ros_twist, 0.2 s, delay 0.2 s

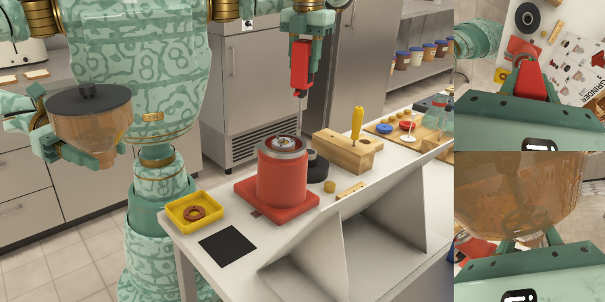R 517 -104 1080, 69 70 -18, 71 -70 1, 52. L 355 346 1147, 1 0 -100, 86 50 1, 43. Base. Camera 1086 -38 1374, -85 22 -49, 27 96 -3

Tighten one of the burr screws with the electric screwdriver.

right_twist: {linear: {x: 0.000, y: 0.000, z: 0.000}, angular: {x: 0.00, y: 0.00, z: 0.00}}
right_gripper: {position: 0.041}
left_twist: {linear: {x: 0.006, y: -0.011, z: 0.003}, angular: {x: -0.02, y: -0.01, z: 0.02}}
left_gripper: {position: 0.034}
cmd_vel: {linear: {x: 0.000, y: 0.000}, angular: {z: 0.00}}
